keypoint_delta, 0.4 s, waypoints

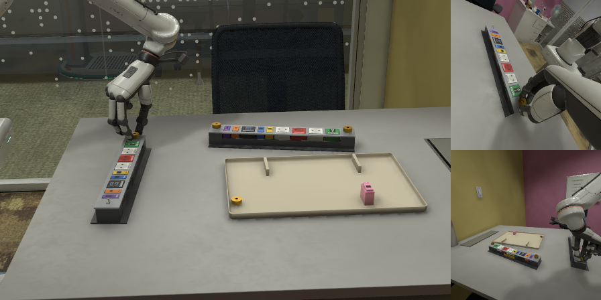R -272 676 1636, 0 100 0, -75 -1 -66, 14, tips 17 48 176, 34 86 178, 8 81 176, -14 61 79, -31 60 72. Base. Camera 741, -1 41 91, 100 2 0

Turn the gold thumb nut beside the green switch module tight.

R500500500505500504495500497t500497500i500503500m500504500r500500500l501499501 B500500500
